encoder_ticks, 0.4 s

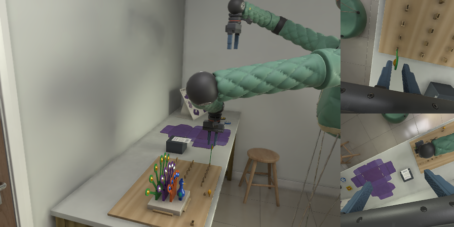R joints 114 42 -90 116 -67 97 -105, 633 -110 663, 0 0 -100, 0 100 0, 110. L joints 80 34 -108 111 70 -72 3, 651 61 154, 3 1 -100, 98 19 3, 22. Torso joints 860. Camera 198 1366 688, 46 -84 -26, -87 -49 3
3350,2527,1023,3367,1287,3146,855,110,2955,2440,824,3316,2850,1230,2083,22,860

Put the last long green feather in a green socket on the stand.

3350,2527,1023,3367,1287,3146,855,110,2954,2440,824,3316,2850,1230,2083,0,860
